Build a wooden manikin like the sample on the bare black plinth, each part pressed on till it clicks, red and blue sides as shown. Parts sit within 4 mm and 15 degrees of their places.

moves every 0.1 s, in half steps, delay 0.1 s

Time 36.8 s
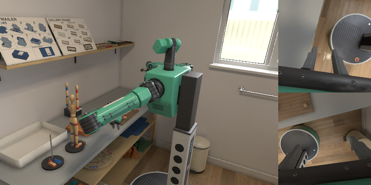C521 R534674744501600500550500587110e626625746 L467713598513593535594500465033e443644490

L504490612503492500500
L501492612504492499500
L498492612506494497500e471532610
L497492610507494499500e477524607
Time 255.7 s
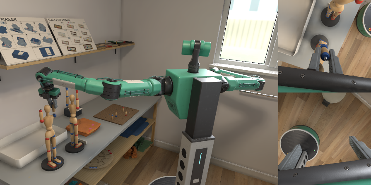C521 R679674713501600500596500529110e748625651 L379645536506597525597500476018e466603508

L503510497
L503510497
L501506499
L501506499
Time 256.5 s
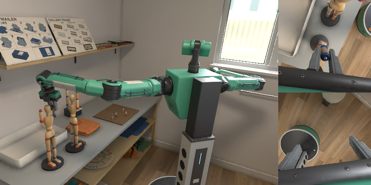C521 R679674713500600500596500529110e748625651 L379649536506597525597500476018e467604508

L503522500
L500522500
L500518497
L499506496
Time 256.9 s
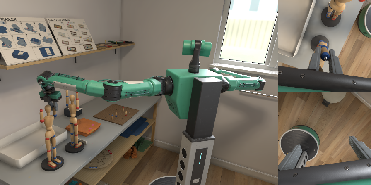C521 R680674713500600500596500529110e748625651 L380650536505597525597501476018e467605507

L499494496
L499492496
hold
hold
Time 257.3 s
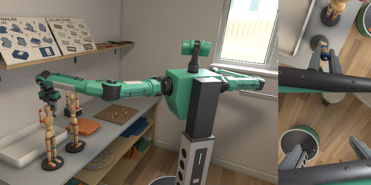C521 R679673713501600500596499529110e748625651 L379650536507596525597499476018e466605508

L503496497
L500498497499500501511
hold
hold
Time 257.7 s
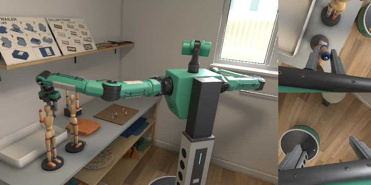C521 R679673713501600500596500529110e748625651 L379650536506597525597500476026e466605508

hold
L503494497
L501474493
L500448486
L501420487497500500500e499462513
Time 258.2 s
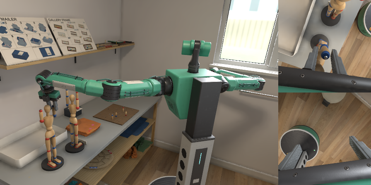C521 R679674713501600500596500529110e748625651 L379648535506597525597500476029e466604508

L509402494493500501500e501450513
L520396509487498504500e510444507
L534398523483498506500e518442501
L545408540482498504500e525438500
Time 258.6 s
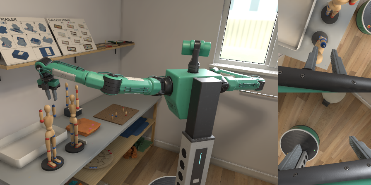C521 R679674713501600500596500529110e748625651 L380629534505598520597500477029e467594510

L554420554482498504500e533422504
L559436568484498504500e534426506
L563448578489498503500e528446506
L566460584493498501500e521462504
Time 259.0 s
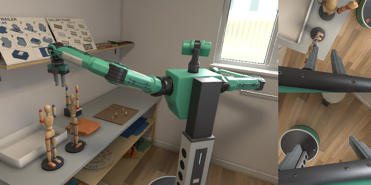C521 R679674713501600500596500529110e748625651 L390612545501600506598500478029e473580511

L566472586494500500500
L565482588
L565488594
L565496596504502499500e497486511
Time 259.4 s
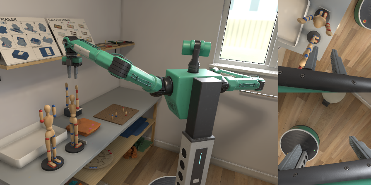C521 R679674713501600500596500529110e748625651 L402605561500600500598500479029e477573512

L565504596e494488514
L563512598506504497500e487494516
L561520598507504499500e480500520
L558528598508506497500e474504523
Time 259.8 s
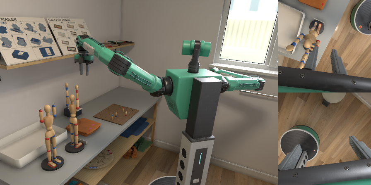C521 R679674713501600500596500529110e748625651 L415605582500600501597500478029e476570515

L553534596508506497500e469508525
L551542596510506496500e462512530
L546550595510508496500e459516532
L544558592511508497500e456522535
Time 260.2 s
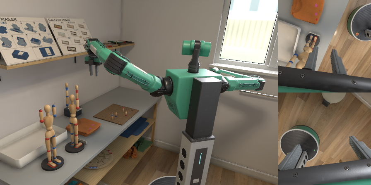C521 R679674713501600500596500529110e748625651 L427611603501600505596500474029e470571521

L539562588511508497500e453528538
L534568585511510494500e450532541
L531576585511512494500e446540545
L527582581511512497500
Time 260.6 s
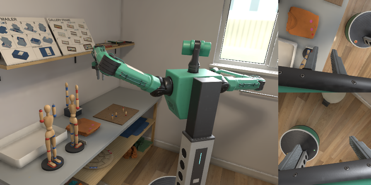C521 R679674713501600500596500529110e748625651 L435623622504599511595500468029e460575529

L524586575511510497500
L520588571511510494500
L517590568511512494500
L514592565510512496500
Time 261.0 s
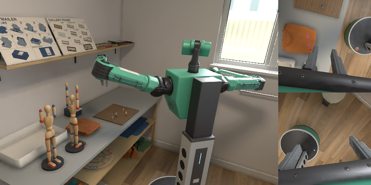C521 R679674713500600500596500529110e748625651 L441641639508598517592500461029e449586539

L511596562510512496500
L511596559510512496500
L511596557508512497500
L510598555508512497500
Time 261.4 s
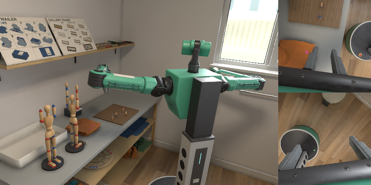C521 R679674713500600500596500529110e748625651 L443664654514596523587499451029e441604549

L505598554508512497500
L505600551507512496500
L505602551507512496500
L506602548507510496500
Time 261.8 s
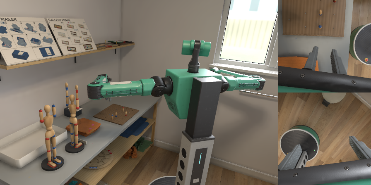C521 R679674713500600500596500529110e748625651 L445685666519594527583499444029e437627559

L506602545508510497500
L507600541507510496500
L507594538506508497500
L507580530504506499500
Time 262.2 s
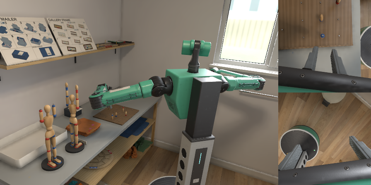C521 R679674713500600500596500529110e748624651 L446707677525592530578499437029e440647568

L507560521503504500500
L504534510
hold
L500498497
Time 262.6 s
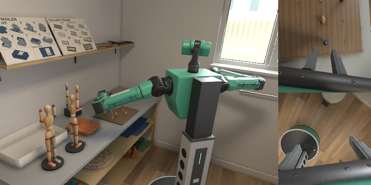C521 R679674713500600500596500529110e748624651 L447721682527591530576499435029e443657573

hold
hold
hold
L510524507
